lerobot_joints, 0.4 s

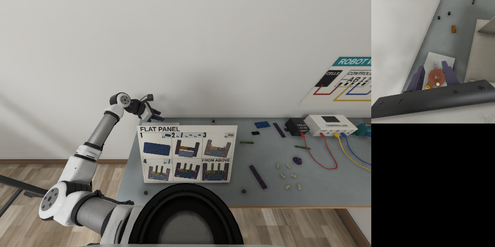R joints -82 71 80 100 77 72 48, 747 142 165, 33 -59 -73, -87 -48 0, 42. Torso joints 677. Base. Camera 248 0 685, 65 0 -76, 0 -100 0
{"j1.pos": -81.8, "j2.pos": 70.5, "j3.pos": 80.5, "j4.pos": 100.2, "j5.pos": 77.0, "j6.pos": 72.3, "j7.pos": 47.7, "grip.pos": 38, "t1.pos": 677.1, "forward.pos": 0.0, "left.pos": 0.0, "turn_left.pos": 0.0}

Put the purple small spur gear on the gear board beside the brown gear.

{"j1.pos": -75.9, "j2.pos": 75.1, "j3.pos": 77.6, "j4.pos": 108.5, "j5.pos": 75.9, "j6.pos": 71.0, "j7.pos": 36.4, "grip.pos": 38, "t1.pos": 677.0, "forward.pos": -0.1, "left.pos": -0.1, "turn_left.pos": 0.0}
